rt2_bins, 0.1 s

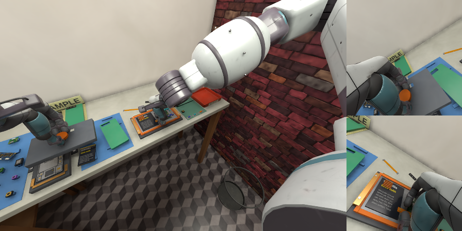R 614 -194 18, 0 0 -100, 99 -12 0, 4, tips 24 41 133, 26 76 136, 9 55 93. L 629 143 118, 2 -3 -100, -100 0 -2, 28, tips 21 -35 154, 34 -83 155, 9 -83 154. Base. Camera 248 -43 428, 60 -38 -70, -53 -85 0

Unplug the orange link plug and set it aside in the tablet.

0 128 129 127 128 128 128 247 128 128 128 128 128 128 128 128 128 128 128 128 128 128 128 229 128 128 128 128 128 128 128 128 128 128 128 128
